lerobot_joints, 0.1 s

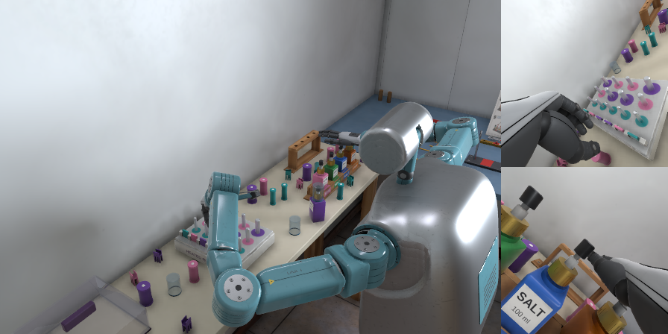R joints 87 93 -92 101 43 -10 47, 565 -521 875, 48 -1 -88, 88 1 48, 29, tips 55 104 74, 27 144 97, 4 153 102. L joints 104 64 -69 114 81 -76 28, 535 259 998, 1 0 -100, -92 39 -1, 22, tips 16 -28 125, 24 -65 126, 6 -65 125. Torso joints 189. Base. Camera -177 997 1784, 53 -68 -50, -79 -61 -2
{"right_j1.pos": 87.3, "right_j2.pos": 93.4, "right_j3.pos": -91.7, "right_j4.pos": 100.5, "right_j5.pos": 42.9, "right_j6.pos": -9.6, "right_j7.pos": 46.8, "right_grip.pos": 31, "right_thumb_x.pos": 55.5, "right_thumb_y.pos": 103.8, "right_thumb_z.pos": 74.2, "right_index_x.pos": 27.1, "right_index_y.pos": 143.5, "right_index_z.pos": 96.8, "right_middle_x.pos": 4.3, "right_middle_y.pos": 153.0, "right_middle_z.pos": 101.6, "left_j1.pos": 104.0, "left_j2.pos": 63.9, "left_j3.pos": -69.1, "left_j4.pos": 114.4, "left_j5.pos": 81.3, "left_j6.pos": -76.3, "left_j7.pos": 28.3, "left_grip.pos": 23, "left_thumb_x.pos": 15.7, "left_thumb_y.pos": -28.4, "left_thumb_z.pos": 124.9, "left_index_x.pos": 23.5, "left_index_y.pos": -65.5, "left_index_z.pos": 125.7, "left_middle_x.pos": 6.3, "left_middle_y.pos": -65.2, "left_middle_z.pos": 125.5, "t1.pos": 189.5, "forward.pos": 0.0, "left.pos": 0.0, "turn_left.pos": 0.0}

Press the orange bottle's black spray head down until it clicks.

{"right_j1.pos": 87.9, "right_j2.pos": 92.2, "right_j3.pos": -94.9, "right_j4.pos": 98.1, "right_j5.pos": 34.9, "right_j6.pos": -7.0, "right_j7.pos": 55.0, "right_grip.pos": 30, "right_thumb_x.pos": 55.6, "right_thumb_y.pos": 104.3, "right_thumb_z.pos": 74.0, "right_index_x.pos": 27.0, "right_index_y.pos": 143.5, "right_index_z.pos": 96.8, "right_middle_x.pos": 4.2, "right_middle_y.pos": 153.0, "right_middle_z.pos": 101.6, "left_j1.pos": 104.2, "left_j2.pos": 63.4, "left_j3.pos": -69.1, "left_j4.pos": 114.0, "left_j5.pos": 81.2, "left_j6.pos": -76.6, "left_j7.pos": 28.4, "left_grip.pos": 23, "left_thumb_x.pos": 15.7, "left_thumb_y.pos": -28.5, "left_thumb_z.pos": 124.9, "left_index_x.pos": 23.6, "left_index_y.pos": -65.4, "left_index_z.pos": 125.7, "left_middle_x.pos": 6.3, "left_middle_y.pos": -65.0, "left_middle_z.pos": 125.5, "t1.pos": 188.4, "forward.pos": 0.0, "left.pos": -0.2, "turn_left.pos": 0.0}
